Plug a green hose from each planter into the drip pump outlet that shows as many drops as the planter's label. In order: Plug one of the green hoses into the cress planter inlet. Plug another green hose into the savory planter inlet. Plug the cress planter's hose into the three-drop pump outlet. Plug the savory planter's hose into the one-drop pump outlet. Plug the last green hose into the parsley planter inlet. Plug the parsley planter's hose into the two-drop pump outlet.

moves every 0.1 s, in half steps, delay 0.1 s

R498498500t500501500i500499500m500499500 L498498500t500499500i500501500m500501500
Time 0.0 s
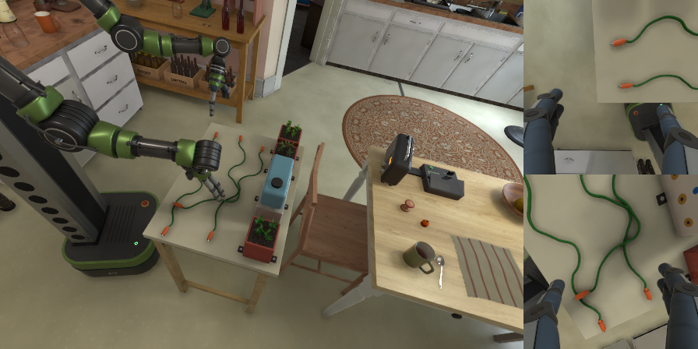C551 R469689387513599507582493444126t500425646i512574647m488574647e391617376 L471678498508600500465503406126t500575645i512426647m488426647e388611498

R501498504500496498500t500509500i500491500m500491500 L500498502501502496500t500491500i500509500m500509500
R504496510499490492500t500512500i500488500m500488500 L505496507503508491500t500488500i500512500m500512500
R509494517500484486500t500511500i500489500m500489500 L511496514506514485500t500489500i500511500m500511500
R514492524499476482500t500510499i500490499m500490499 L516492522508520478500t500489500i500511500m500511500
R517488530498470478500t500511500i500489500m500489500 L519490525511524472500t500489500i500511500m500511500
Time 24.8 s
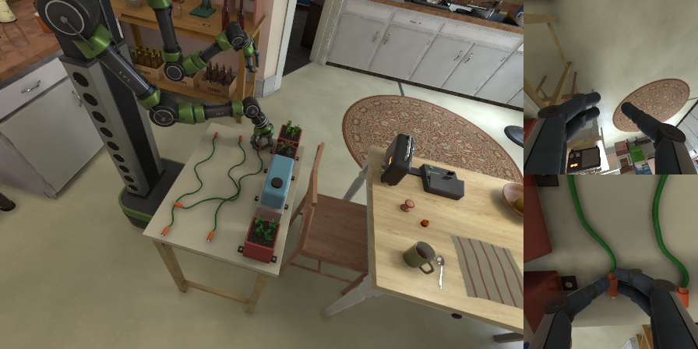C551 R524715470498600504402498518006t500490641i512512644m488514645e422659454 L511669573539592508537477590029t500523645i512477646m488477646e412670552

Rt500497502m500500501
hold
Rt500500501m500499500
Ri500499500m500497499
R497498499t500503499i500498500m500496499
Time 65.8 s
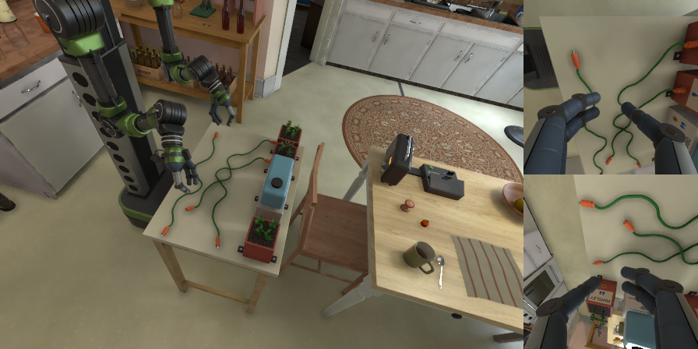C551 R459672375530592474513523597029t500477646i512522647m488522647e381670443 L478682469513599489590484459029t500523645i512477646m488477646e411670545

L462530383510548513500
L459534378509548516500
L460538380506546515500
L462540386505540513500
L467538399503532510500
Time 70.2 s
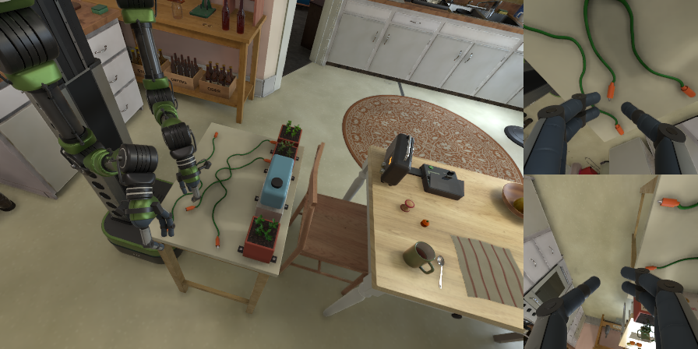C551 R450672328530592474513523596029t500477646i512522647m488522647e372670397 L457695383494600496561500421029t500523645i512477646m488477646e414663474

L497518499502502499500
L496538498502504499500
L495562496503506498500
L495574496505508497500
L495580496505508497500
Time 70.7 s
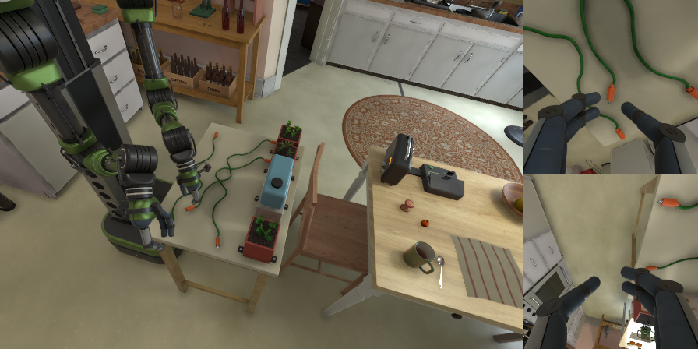C551 R450672328530592474513523596029t500477646i512522647m488522647e372670397 L457700382495600497560501420029t500523645i512477646m488477646e413664474

L496574498
L497562499502504499500
L498546501
L498528501
hold
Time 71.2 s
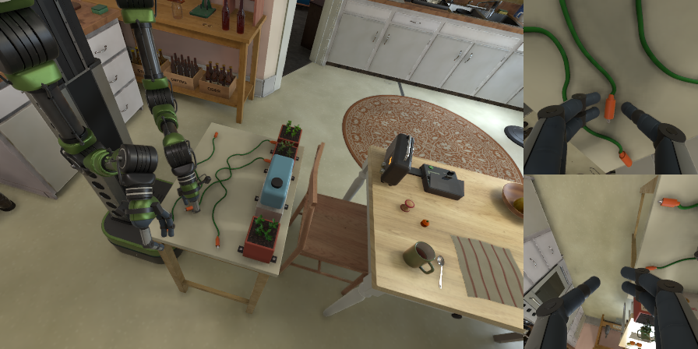C551 R450672328530592474513523596029t500477646i512522647m488522647e372670397 L456714381496600500557503418029t500523645i512477646m488477646e413664474

hold
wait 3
Lt500497500i500504500m500504500
Li500502500m500502500
Lt500490497i500508498m500508498
Lt500482493i500514495m500514495
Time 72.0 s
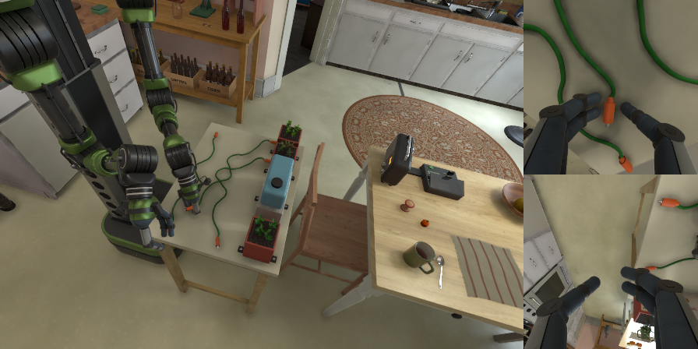C551 R450672328530592474513523596029t500477646i512522647m488522647e372670397 L456716381496600500557502418025t500521645i512479646m488479646e413664474

Lt500483493i500514495m500514495
Lt500491497i500508498m500509498
Lt500510504i500493503m500495502
L499500503t500512505i500492504m500495503
L499504503t500505503i500497502m500499501
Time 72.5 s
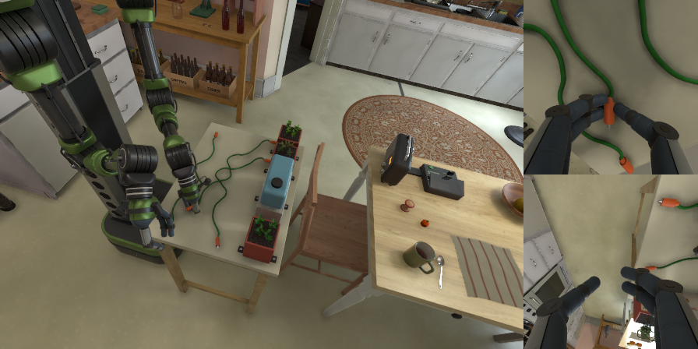C551 R450672328530592474513523596029t500477646i512522647m488522647e372670397 L456716381496600500557502418010t500513643i512487645m488485645e413664474

L499506503t500490496i500508497m500509497
Lt500479490i500517493m500518493
Lt500477488i500518492m500518492
Lt500482491i500515494
hold
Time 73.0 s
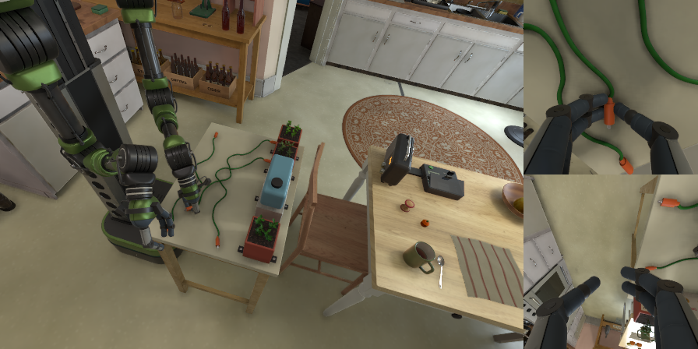C551 R450672328530592474513523596029t500477646i512522647m488522647e372670397 L456716381496600500557502418007t500511642i512488644m488486645e413664474

hold
L499486503
L502468503498498501500
L506450506495488499500
L508440509489478497500
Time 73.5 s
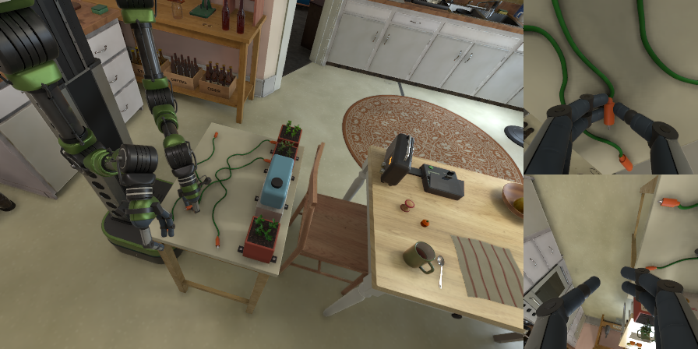C551 R450672328530592474513523596029t500477646i512522647m488522647e372670397 L457714381496600500557502418007t500511642i512488645m488486645e413664474

L510440513485468495500
L514442515483462494500
L519448517480458493500
L523452516478456494500
L526458520478456494500
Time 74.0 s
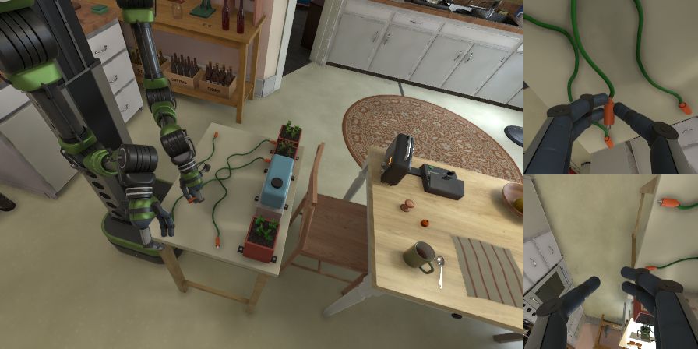C551 R450672328530592474513523596029t500477646i512522647m488522647e372670397 L459703383500599488574492433007t500511642i512488645m488486645e411665478

L528460521478456494500
L529466522479454496500
L529470522480454498500
L532474523480454498500
L532476523481452499500
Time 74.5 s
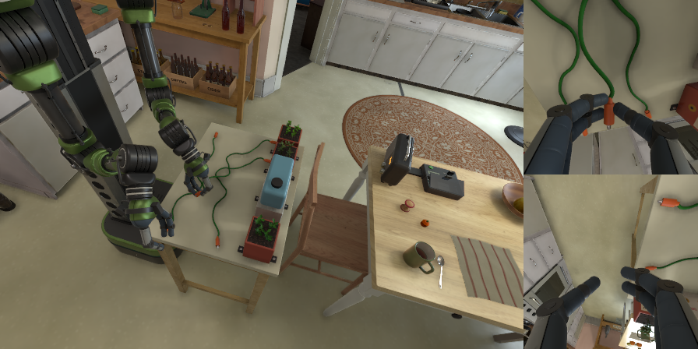C551 R450672328530592474513523596029t500477646i512522647m488522647e372670397 L465696386508597475590482461007t500511642i512488645m488486645e410667483

L535480524482452501500
L535482524485452502500
L537484524486452504500
L537486524488452507500
L538490526489452509500
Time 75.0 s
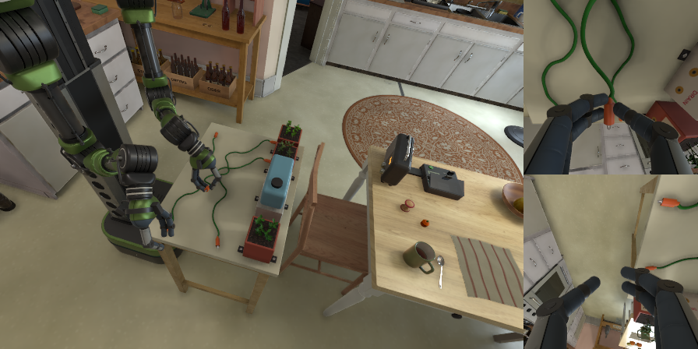C551 R450672328530592474513523596029t500477646i512522647m488522647e372670397 L473692390516594469598481494007t500511642i512488645m488486645e409667484

L538494526490452511500
L537496524491452512500
L539498523492452514500
L539500523494452517500
L539502523493454520500
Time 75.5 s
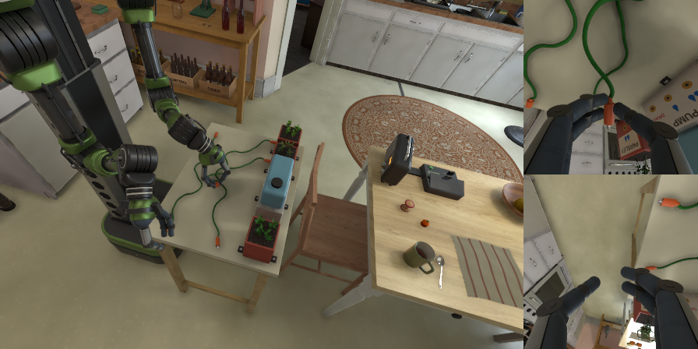C551 R450672328530592474513523596029t500477646i512522647m488522647e372670397 L481691395519593468596490528007t500511642i512488645m488486645e412666481

L540504525494454522500
L539506523494456522500
L539508523495456524500
L539510523495458526500
L539512523495458526500
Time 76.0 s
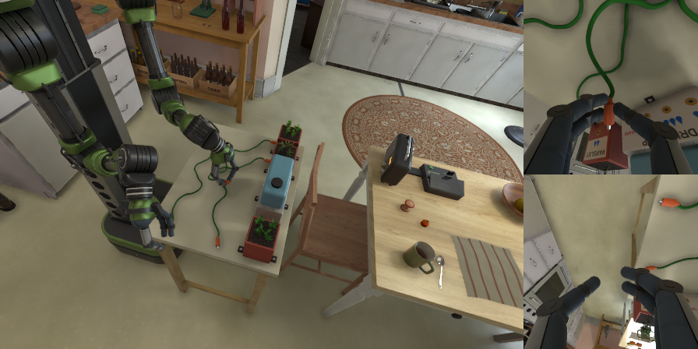C551 R450672328530592474513523596029t500477646i512522647m488522647e372670397 L489693399514594469583505556007t500511642i512488645m488486645e418663476

L541514522494458529500
L541516522494460529500
L541518522494460529500
L543522521495462531500
L543524521493462532500
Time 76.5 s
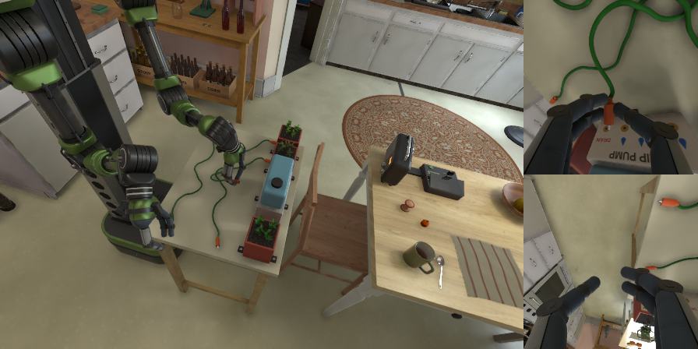C551 R450672328530592474513523596029t500477646i512522647m488522647e372670397 L497696403504595468562523576007t500511642i512488645m488486645e427659472

L544528520493462532500
L546532519494464529500
L551538516495470524500
L554542513496478516500
L551538507
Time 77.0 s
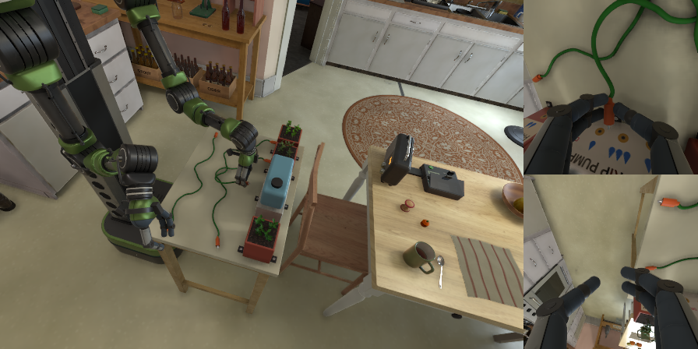C551 R450672328530592474513523596029t500477646i512522647m488522647e372670397 L506703406494593464536536586007t500511642i512488645m488486645e438654469

L541530504
L529518502
hold
hold
hold
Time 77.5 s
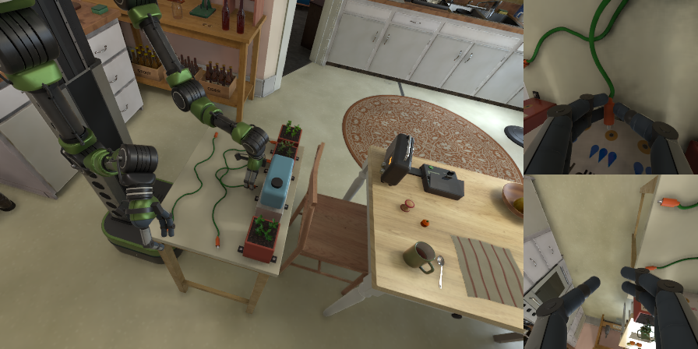C551 R450672328530592474513523596029t500477646i512522647m488522647e372670397 L513708407492593463532537587007t500511642i512488645m488486645e445649467

hold
L504500502
L508500502
L511500503
L513498502
L513498502
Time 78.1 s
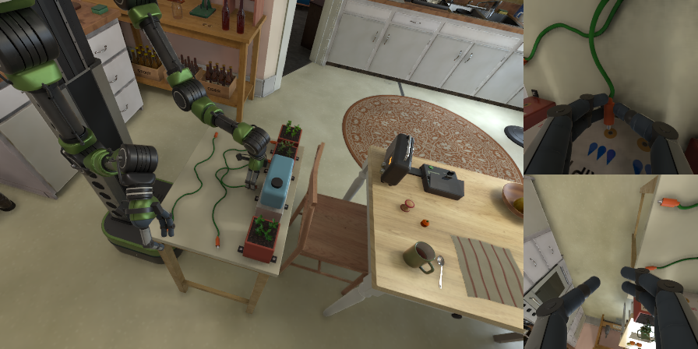C551 R450672328530592474513523596029t500477646i512522647m488522647e372670397 L514708407493593463532537587007t500511642i512488645m488486645e446648467

L513498502
L512498500
L512498500
L511498498
L512498497
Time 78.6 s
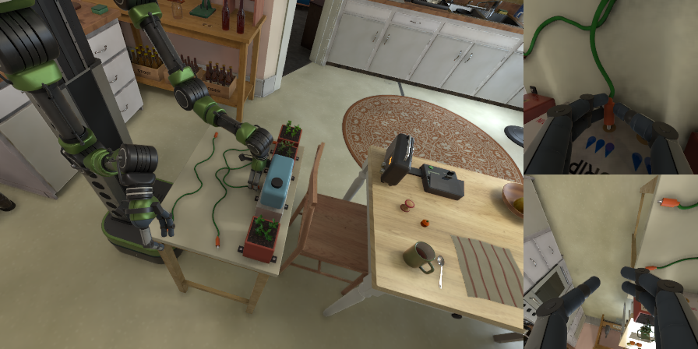C551 R450672328530592474513523596029t500477646i512522647m488522647e372670397 L517708406492593463532537587007t500511642i512488645m488486645e448646466

L512498497
L513498499
L515496498
L520496498
L523494496
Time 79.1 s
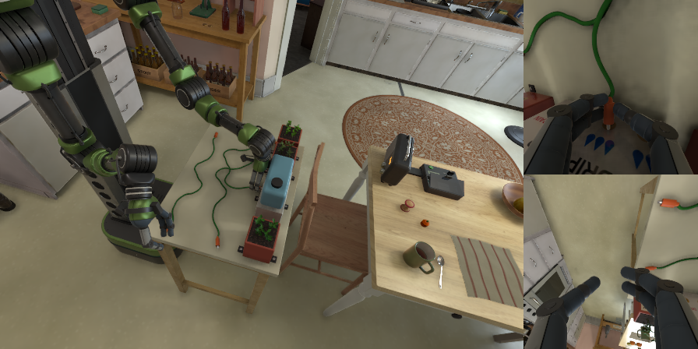C551 R450672328530592474513523596029t500477646i512522647m488522647e372670397 L518709406492593464532537587007t500511642i512488645m488486645e450644465

L525494495
Lt500487494i500506498m500518493
hold
L501496502m500518493
L495496503t500488494i500506497m500519492
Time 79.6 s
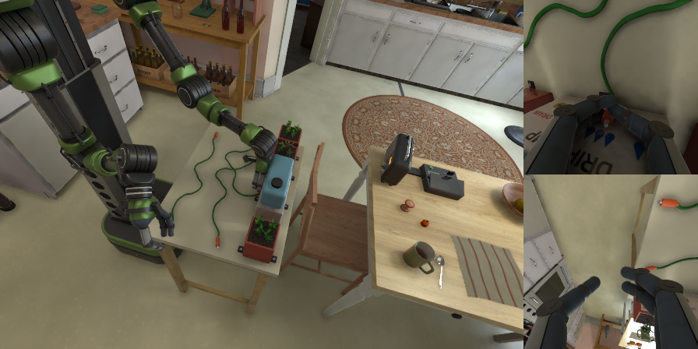C551 R450672328530592474513523596029t500477646i512522647m488522647e372670397 L521709405492593463532537587000t500505640i512498641m488486646e452642463

L489498504
L485498506t500487494m500519492
L482498506i500507497
L487498505i500509497m500512495
Lt500489495
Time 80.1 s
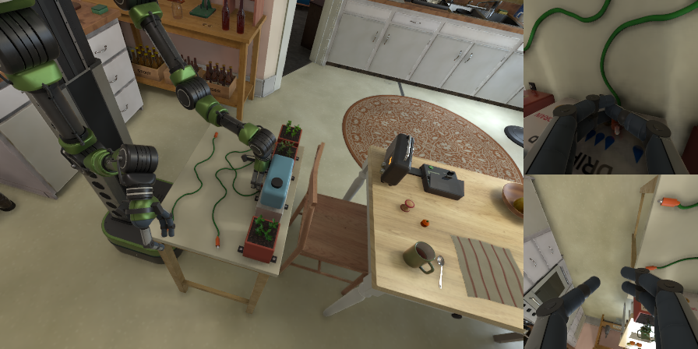C551 R450672328530592474513523596029t500477646i512522647m488522647e372670397 L519708406493593463532537587000t500501639i512497642m488496642e450644465

Lt500509506i500495504m500495504
L497498502t500507506i500497504m500497504
Lt500504505i500499503m500499503
Lt500499502i500502501m500502501
Lt500495497i500504498m500504498
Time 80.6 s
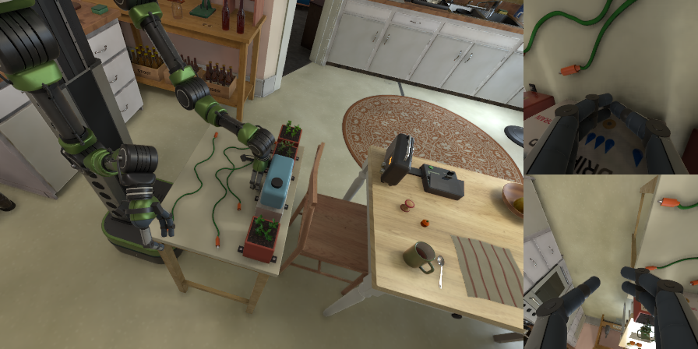C551 R450672328530592474513523596029t500477646i512522647m488522647e372670397 L518709406493593463532537587000t500507645i512494646m488494646e449645465

Lt500485492i500512495m500512495
Lt500479487i500517491m500517491
L498494504t500484491i500514494m500513494
L496482509t500495496i500504497m500504497
L494470513501502497500t500510501i500490501m500490501
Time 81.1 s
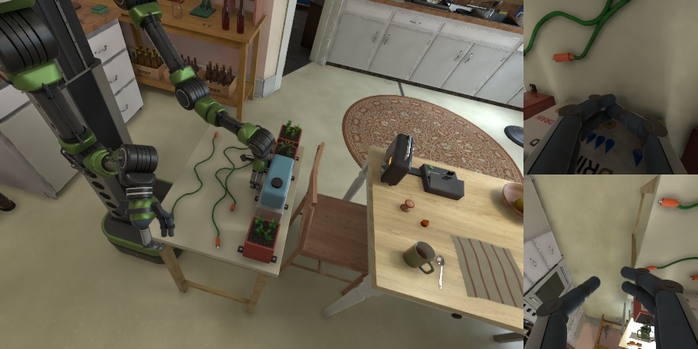C551 R450672328530592474513523596029t500477646i512522647m488522647e372670397 L518708406493593463532537587000t500502643i512498645m488498645e449645465

L490464515501508490500t500518503i500484502m500484502
L486464515503516482500t500517503i500484502m500484502
L481466516504524475500
L479468515507530468500i500494500
L476470514507532464500t500504500i500495500m500495500
